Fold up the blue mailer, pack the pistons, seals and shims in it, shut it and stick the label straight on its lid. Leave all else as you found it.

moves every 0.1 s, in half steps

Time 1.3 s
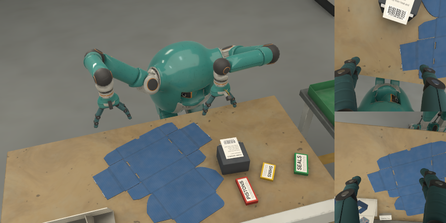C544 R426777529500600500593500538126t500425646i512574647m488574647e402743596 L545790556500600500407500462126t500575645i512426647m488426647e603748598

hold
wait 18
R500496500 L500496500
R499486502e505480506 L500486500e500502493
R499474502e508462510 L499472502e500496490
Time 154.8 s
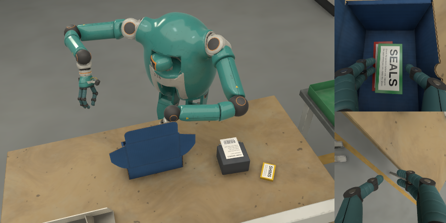C544 R387802583502591458452464420029t500476645i512522646m488522647e359757676 L465821518456588483477507597066t500542645i512460646m488459647e563779545

L508436506500494500500e507464490
L522404510503492500500e515446489
L537390516504488498500e524440490
L558388518504486498500
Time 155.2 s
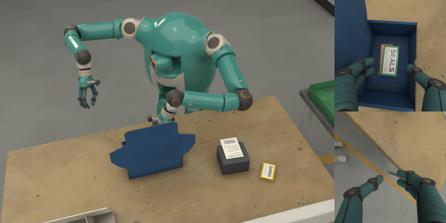C544 R387802583502591458452464420029t500476645i512522646m488522647e359757676 L471799520458589481469506595070t500544645i512457646m488457647e566769543

L577398519505484496500
L589406519505482496500
L599416518506480495500
L609430515508478496500
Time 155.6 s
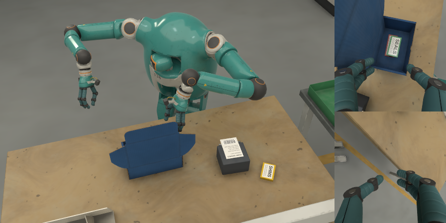C544 R387802583502591458452464420029t500476645i512522646m488522647e359757676 L492780524463590479456503590070t500544645i512457646m488457647e579756546

L617440511508478496500
L624458501508478496500
L628478492508476496500e598438580
L626502480508476496500e588432591
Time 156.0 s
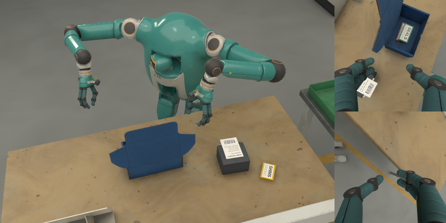C544 R387802583502591458452464420029t500476645i512522646m488522647e359757676 L519772524469592478441500581070t500544645i512457646m488457647e600744560

L623522471506476495500e573424598
L613548460506478495500e549420588
L604564453505480496500
L600562451504480498500
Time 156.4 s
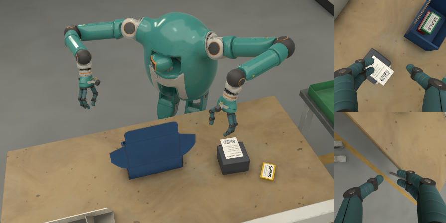C544 R387802583502591458453464420029t500476645i512522646m488522647e359757676 L543783515476594477429499570070t500544645i512457646m488457647e611727578

L602566449505478496500
L603566447505476496500
L604562448505476496500
L609552449503472495500
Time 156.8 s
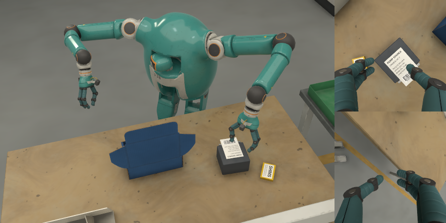C544 R387802583502591458452464420029t500476645i512522646m488522647e359757676 L566796504482596477418498557070t500544645i512457646m488457647e612724581

L610544447505470493500
L606542450505470493500
L596546457503472495500
L568546469502480497500
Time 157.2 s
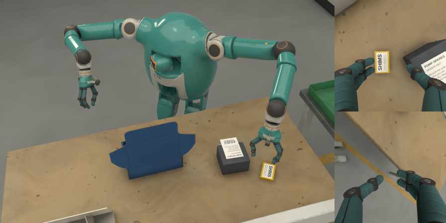C544 R387802583502591458452464420029t500476645i512522646m488522647e359757676 L588806494490597477407499538070t500544645i512457646m488457647e613732578

L540542481502488497500
L517528493500494497500
L504510498
hold
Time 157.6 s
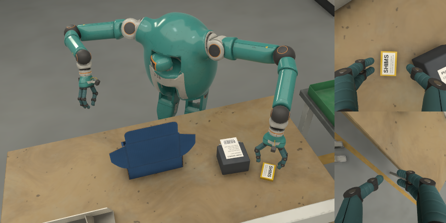C544 R387802583502591458452464420029t500476645i512522646m488522647e359757676 L592810492492597477406500534070t500544645i512457646m488457647e613737576

hold
L505526503
L510550507500498500500
L507560507
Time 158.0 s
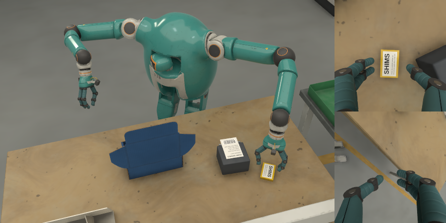C544 R387802583502591458452464420029t500476645i512522646m488522647e359757676 L593817493492597477406500533070t500544645i512457646m488457647e613739576

L502554504t500495500i500504500m500504500
L500548503i500505500m500505500
L500536500t500495500i500505500
L500520500t500495500i500505500m500505500
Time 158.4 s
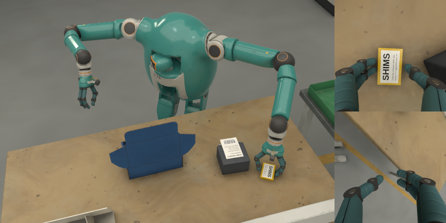C544 R387802583502591458452464420029t500476645i512522646m488522647e359757676 L593826493492597477406500533061t500540645i512462646m488461647e614744575

Lt500495500i500505500m500505500
Lt500495500i500505500m500505500
L498502499502500501500t500495500i500505500m500505500
Lt500495500i500505500m500505500
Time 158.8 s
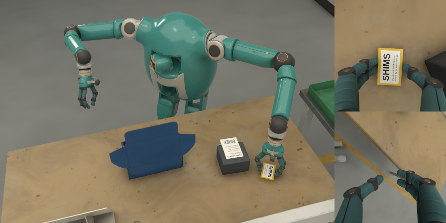C544 R387802583502591458452464420029t500476645i512522646m488522647e359757676 L593826493492597477406500533052t500535645i512466646m488464647e614744575

L497502500t500501500i500499500m500505500
Lt500501500i500499500m500505500
Lt500497500i500502500m500502500
Lt500491499i500506500m500504500
Lt500488498i500509499m500507499
hold
Lt500489498i500509499m500509499
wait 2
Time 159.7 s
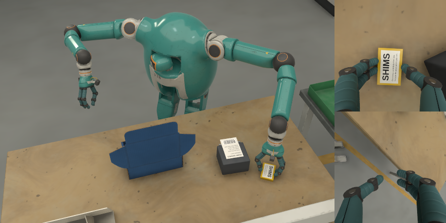C544 R387802583502591458452464420029t500476645i512522646m488522647e359757676 L593826493492597477406500533050t500533645i512467647m488466647e614744575

L498472503500502500500
L493440507503506500500
L477406518504514498500m500511498
L456398535507520497500t500492499i500507499m500508499
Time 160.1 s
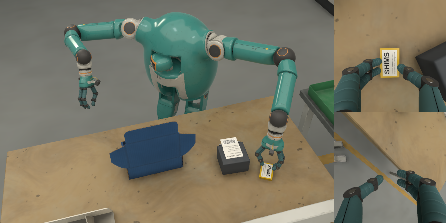C544 R387802583501591458452464420029t500476645i512522646m488522647e359757676 L591815495492597479408500538032t500523644i512474646m488473646e613737576

L432412552508524496500i500507499m500506499
L433448551508522496500t500499502i500503501m500502501
L463480528507512497500t500500502i500502501m500502501
Lt500499501i500502501m500502501
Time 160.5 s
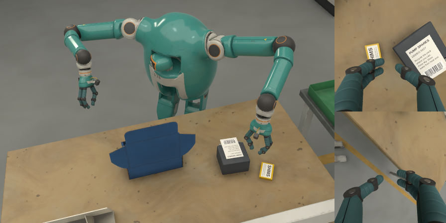C544 R387802583502591458452464420029t500476645i512522646m488522647e359757676 L579802504492598484414501550024t500519644i512479646m488478646e612727580

Lt500496501i500504501m500503501
Lt500496500i500504500m500504500
Lt500496500i500505500m500504500
L500498500t500503500i500498500m500499500
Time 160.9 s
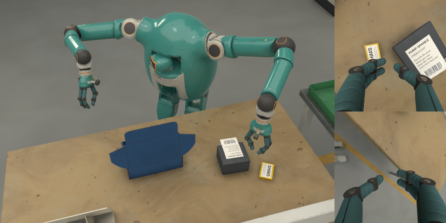C544 R387802583502591458452464420029t500476645i512522646m488522647e359757676 L579802504492599485414501551016t500516645i512483647m488482646e612728579

L500492500t500514500i500489500m500490500
L500482500t500522500i500480500m500481500
L500472500t500525500i500476500m500477500
L500466500
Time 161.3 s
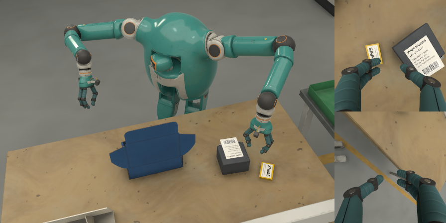C544 R387802583502591458452464420029t500476645i512522646m488522647e359757676 L579799504492599485414501551051t500535646i512467647m488466647e612726580

L500468500
L500476500
L501486498
hold
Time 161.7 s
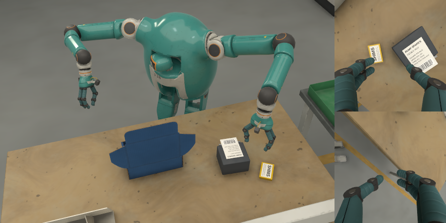C544 R387802583502591458452464420029t500476645i512522646m488522647e359757676 L579793504492599485414501551070t500544646i512457647m488457646e612724581

L500500500
hold
Lm500501500
L511514491501494498500t500499500i500501500
L526534477504486498500
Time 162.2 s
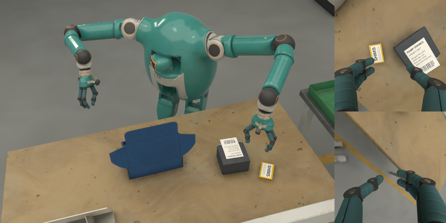C544 R387802583502591458452464420029t500476645i512522646m488522647e359757676 L581795503493599486412501548070t500544646i512457647m488457646e612726580

L542556461508478499500
L553572452509472497500
L545584460508476496500
L527588475505486496500
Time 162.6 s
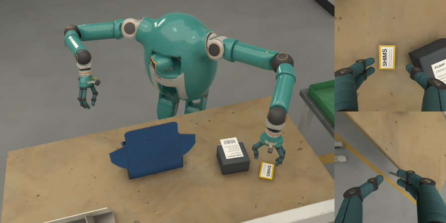C544 R387802583502591458452464420029t500476645i512522646m488522647e359757676 L590812494497600492405499532069t500544646i512458647m488458646e611744572

L512580489501492498500
L505568496
L502552501
L500538500
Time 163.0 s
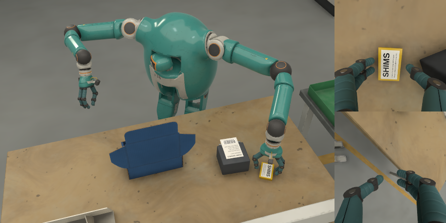C544 R387802583502591458452464420029t500476645i512522646m488522647e359757676 L591824494497600492405500530069t500544646i512458647m488458646e610752570

L500524500
L500512500
L500504500
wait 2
L500500500
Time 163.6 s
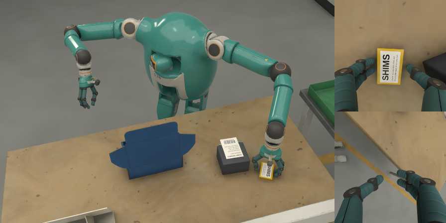C544 R387802583502591458452464420029t500476645i512522646m488522647e359757676 L591827493498600491405500530069t500544646i512458647m488458646e610754569

L500496500t500496500i500504500m500504501
Lt500488500i500512500m500512500
Lt500488500i500512500m500512500
Lt500488500i500512500m500512500
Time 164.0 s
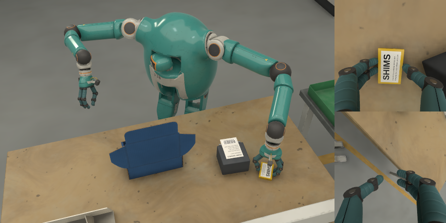C544 R387802583502591458452464420029t500476645i512522646m488522647e359757676 L591827493497600492405500530052t500535646i512466647m488466647e610754569

Lt500498499i500501499m500501499
Lt500494498i500504499m500504499
Lt500489497i500507498m500507498
hold
Lt500488498i500509499m500509499
hold
hold
Li500509498
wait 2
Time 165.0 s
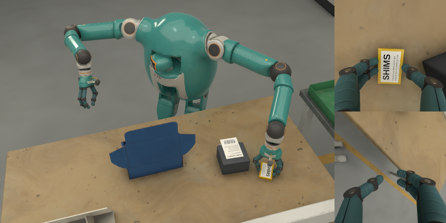C544 R387802583502591458452464420029t500476645i512522646m488522647e359757676 L591827493497600492405500530050t500534645i512467647m488467647e610754569

L500492500
L500482500
L500466500
L497450500
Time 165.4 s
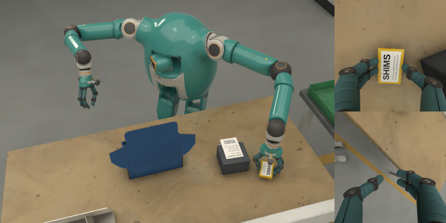C544 R387802583502591458452464420029t500476645i512522646m488522647e359757676 L591823493497600492405500530050t500534645i512467647m488467647e611752570

L492430501501504498500
L479414505501508498500
L450412516503514500500
L418418526506518499500
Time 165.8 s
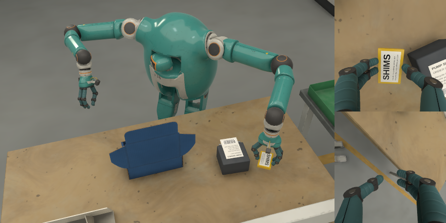C544 R387802583501591458452464420029t500476645i512522646m488522647e359757676 L586806495497600492407500536050t500534645i512467647m488467647e610745570

L397442533507522497500
L384464536505522496500
L381480541505524496500
L379484545503524500500e471516468
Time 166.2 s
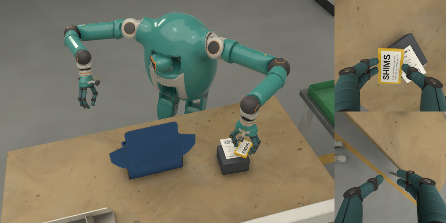C544 R387802583501591458452464420029t500476645i512522646m488522647e359757676 L562797503500600497414501551050t500534645i512467647m488467647e606747565

L381484549498524503500e472514471
L383480552494526505500
L388478559488528511500
L392474561482530515500
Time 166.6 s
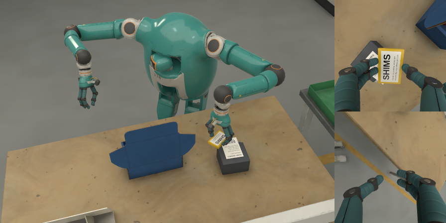C544 R387802583501591458452464420029t500476645i512522646m488522647e359757676 L536793515495600492425502567050t500534645i512467647m488467647e600750559

L393470562479532520500
L391472558479534520500
L384480544482534515500
L377492526493532507500
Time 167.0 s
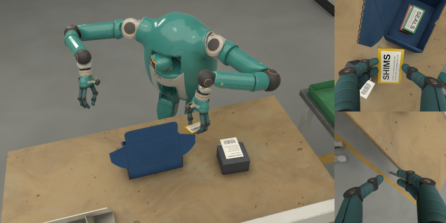C544 R387802583501591458452464420029t500476645i512522646m488522647e359757676 L512787526480596480444505583050t500534645i512467647m488467647e593754554

L373502504501530498500
L371512486506530492500
L375526473510528485500
L384540468513524482500
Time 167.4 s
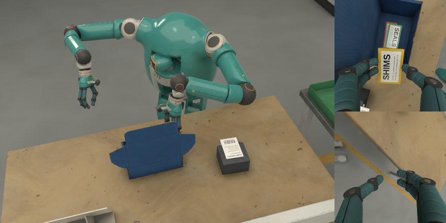C544 R387802583501591458452464420029t500476645i512522646m488522647e359757676 L484790525482598489464504593050t500534645i512467647m488467647e564760541

L402558469511518484500
L425574472508514489500
L453576477505510493500
L474570482502506497500
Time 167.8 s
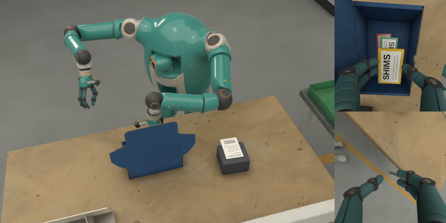C544 R387802583501591458452464420029t500476645i512522646m488522647e359757676 L467804519491600497475501597050t500534645i512467647m488467647e542764540

L489560488501502498500
L496548492
L498538496500500500500
L501530496t500492499i500507499m500507499
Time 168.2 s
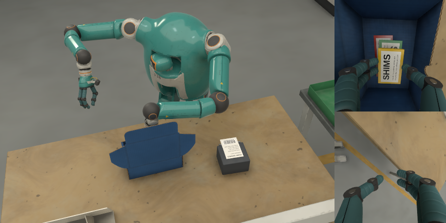C544 R387802583502591458452464420029t500476645i512522646m488522647e359757676 L465815517492600498476500597050t500534645i512467647m488467647e540769541

L501516498t500497500i500502500m500502500
L500506500t500501500i500499500m500499500
Lt500502500i500498500m500498500
Lt500503500i500497500m500497500
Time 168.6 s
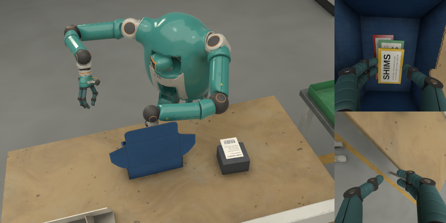C544 R387802583502591458452464420029t500476645i512522646m488522647e359757676 L465818517492600498476500597053t500536646i512466647m488465647e540770541

Lt500504500i500496500m500496500
Lt500504500i500496500m500496500
hold
hold
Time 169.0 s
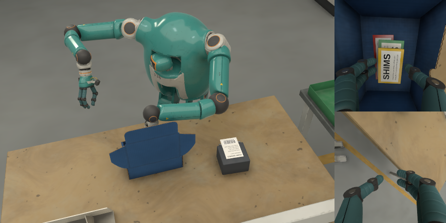C544 R387802583502591458452464420029t500476645i512522646m488522647e359757676 L465818517492600498476500597062t500540646i512461647m488461647e540770541

hold
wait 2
L500470503499502502500t500491500i500508500m500508500
L503436509496506502500t500488500i500512500m500512500e510466492
L518412520488514504500t500488500i500512500m500512500e534456490
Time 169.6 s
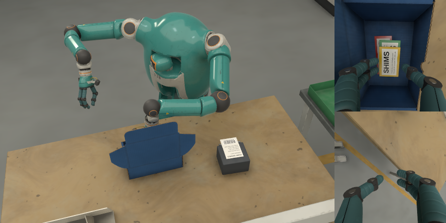C544 R387802583502591458452464420029t500476645i512522646m488522647e359757676 L466808518490599496479502598046t500532646i512469647m488469647e541767541

L539410532477522506500t500495500i500504500m500504500e560460491
L562426536465534512500t500495499i500504499m500504499e596472499
L579442538455544515500t500496500i500504500m500504500e626478512
L586442538453548516500t500497499i500503499m500503499
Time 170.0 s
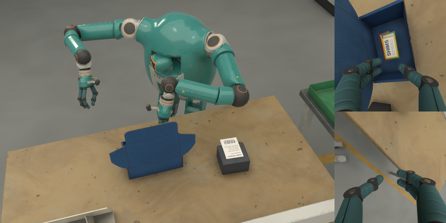C544 R387802583502591458452464420029t500476645i512522646m488522647e359757676 L478795524480595475500525597036t500526645i512474646m488474647e561760541

L584430537453548516500t500494498i500505499m500505499
L571440530460540511500t500499500i500501500m500501500
L556458524470528508500t500496500i500503500m500503500
L531480515485516504500t500501501i500501501m500501501
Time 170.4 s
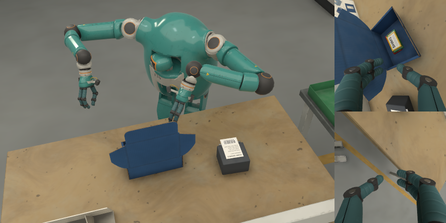C544 R387802583502591458452464420029t500476645i512522646m488522647e359757676 L494781531461580456524556579028t500522645i512477646m488477646e587752550

Lt500498500i500502500m500502500
L498500499t500502500i500500501m500500501
L498500499
L500500500500500500500
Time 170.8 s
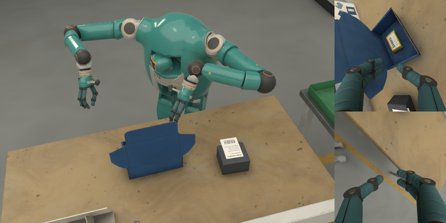C544 R387802583502591458452464420029t500476645i512522646m488522647e359757676 L494781531460580456525556579029t500523645i512478647m488477647e590751551

B501498503
L500500500t500500501 B502494510
Lm500500499 B503489518
B504484526
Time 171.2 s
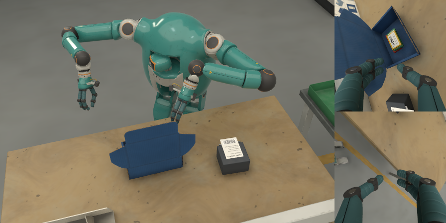C544 R387802579503591458456464418029t500476645i512522646m488522647e356757673 L496781532461580455522556580029t500524646i512478647m488478647e590751554

B505480532
B507476538
B508472544
B509469550
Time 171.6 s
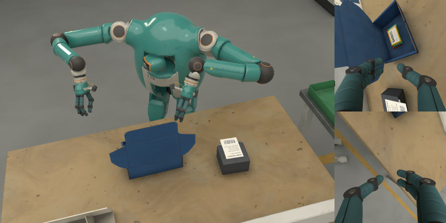C544 R386802568508591459466464413029t500476645i512522646m488522647e344757658 L499781534467580450512556582029t500524646i512478647m488477646e591751567

B510467554
B511466557
B511465558
B512463559
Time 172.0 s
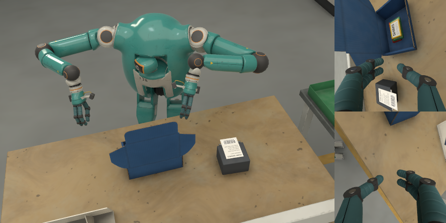C544 R387802552515591461481464409029t500476645i512522646m488522647e331757634 L504781538476580445498556583029t500524646i512478647m488477646e589751586

B512463560
B511464559
B511465557
B510467554
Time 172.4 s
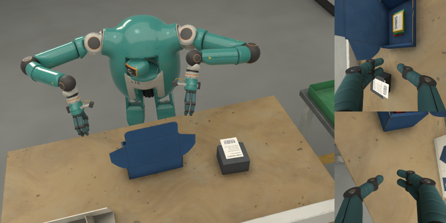C544 R390802536522591464498464407029t500476645i512522646m488522647e321757607 L508781543486580442483556581029t500524646i512478647m488477646e583751605

B509470550
B508473545
B507475540
B506479534
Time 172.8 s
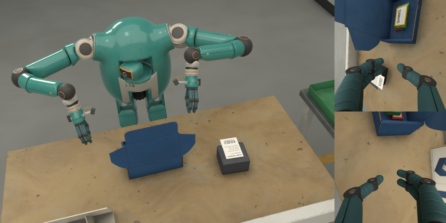C544 R395802525526591467510464407029t500476645i512522646m488522647e316757584 L511781547494580441473556578029t500524646i512478647m488477646e577751619

B505484527
B503488519
B502493511
hold
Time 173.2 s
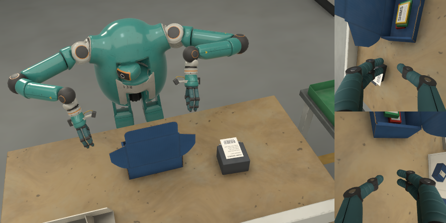C544 R397802520528591469515464408029t500476645i512522646m488522647e316757574 L512781549497580441469556577029t500524646i512478647m488477646e573751625

hold
R504496498501500498500m500499500 L502498497500500503500t500498499i500502499
R516478487505502486500t500502500i500499500m500498500 L501488484501502513500t500497499i500503499m500501500
R533456474511502474500t500506499i500496499m500495499 L501476464501502527500t500494498i500505498m500503499
